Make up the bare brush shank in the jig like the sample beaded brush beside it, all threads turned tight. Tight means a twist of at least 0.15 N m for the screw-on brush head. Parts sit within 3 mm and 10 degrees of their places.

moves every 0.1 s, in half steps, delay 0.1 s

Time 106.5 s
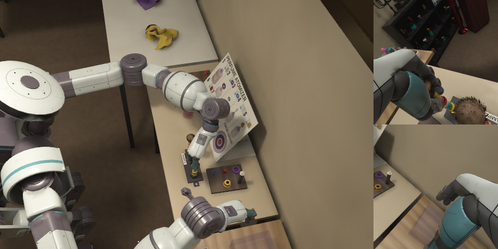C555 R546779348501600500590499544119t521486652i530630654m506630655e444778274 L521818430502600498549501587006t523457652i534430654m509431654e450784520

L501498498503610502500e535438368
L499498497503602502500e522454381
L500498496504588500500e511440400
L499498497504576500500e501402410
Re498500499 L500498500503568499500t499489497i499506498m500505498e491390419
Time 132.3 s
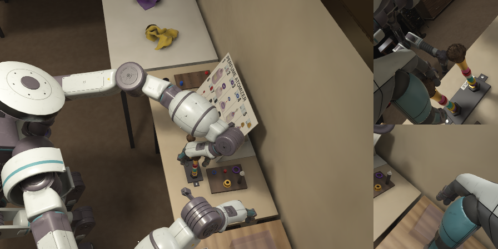C555 R546779348501600500590499544119t521486652i530630654m506630655e444779274 L521819428500600500599500486052t521478654i534406655m509406655e457755479

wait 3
L500494500e497490498
L500478500e494474490
L500456500e489456482
L500436500e481434468
L500422500e472418456
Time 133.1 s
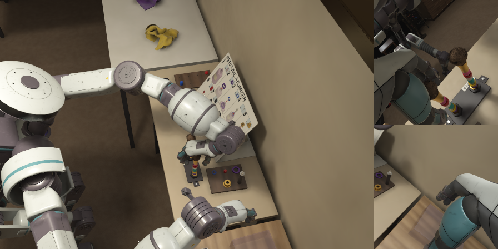C555 R546779348501600500590499544119t521486652i530630654m506630655e444778274 L521815428500600500599500486053t521479654i534405655m509405655e455751477

L497416501e464408442
L481422501e463414465
L452432500e464424526
L424446500e474446582
L411452502e478464605
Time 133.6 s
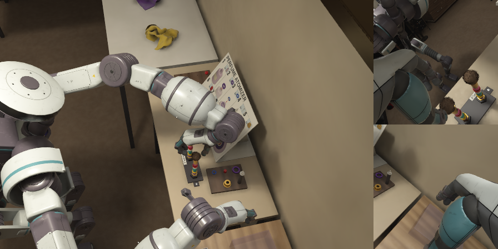C555 R545779348501600501590499544119t521486652i530630654m506630655e444778274 L517796428500600500599500486054t521479654i534405655m509405655e447730471

L418460501e485486598
L438472499e494504575
L462484499e501512547
hold
hold
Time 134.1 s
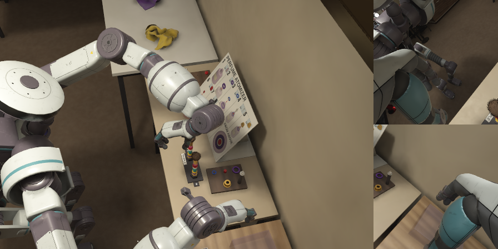C555 R545778348501600500590499544119t521486652i530630654m506630655e444778274 L499787428501600500599499486054t521479654i534405655m509405655e444725491

L500500500499500502500
L500500500
hold
hold
hold
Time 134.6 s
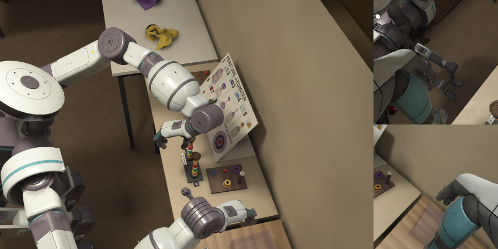C555 R545779348501600500590499544119t521486652i530630654m506630655e444778274 L498787428500600500599500486054t521479654i534405655m509405655e444726492

hold
hold
hold
hold
hold
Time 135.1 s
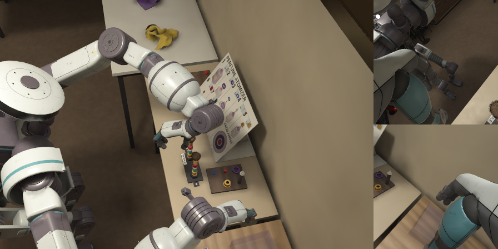C555 R546779348501600500590499544119t521486652i530630654m506630655e444778274 L499787428500600500599500486054t521479654i534405655m509405655e444726492

done
